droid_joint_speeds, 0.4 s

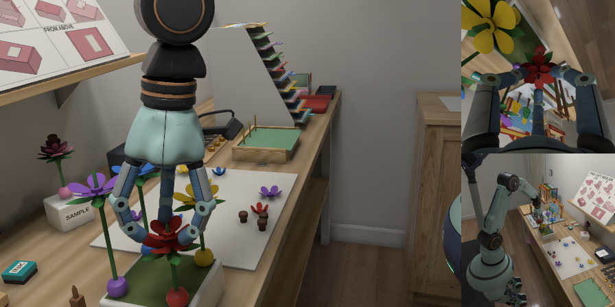R joints -34 24 102 -6 38 -76, 431 298 982, 13 10 -99, -40 92 4, 42, tips 0 -28 146, 27 15 147, -25 15 146. Torso joints 284. Base. Camera 191 677 1236, 34 -87 -36, -94 -33 -7

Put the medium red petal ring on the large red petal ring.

[0.00, -0.02, -0.01, 0.00, 0.03, 0.00, 0.66, 0.000, -0.012, 0.001, 0.010, 0.005, 0.002, -0.009, 0.006, 0.001, 0.000, 0.000, 0.000, 0.000]
